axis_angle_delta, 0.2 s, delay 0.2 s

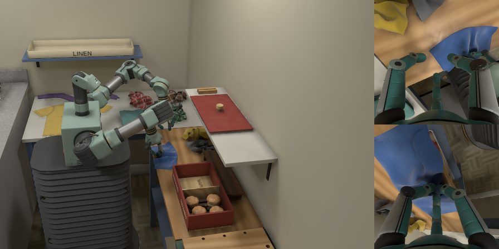R 401 60 19, 25 0 -97, -48 87 -12, 1, tips 0 -11 145, 2 3 145, -10 6 144. L 473 174 125, 14 -18 -97, 10 -97 20, 50, tips 0 33 147, 28 -16 147, -29 -17 146. Base. Camera 127 -1621 1156, 22 85 -49, 97 -22 4

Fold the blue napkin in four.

right position: -0.1 0.0 0.1; rotation: -0.01 -1.00 -0.01 7.1; gripper: 1.3; thumb: 0.0 1.7 -1.0; index: -2.2 -1.4 -2.0; middle: 2.2 -1.2 -1.6
left position: 1.1 -4.1 -1.6; rotation: 0.33 0.00 -0.94 15.6; gripper: 5.0; thumb: 0.0 0.0 0.0; index: 0.0 0.0 0.0; middle: 0.0 0.0 0.0
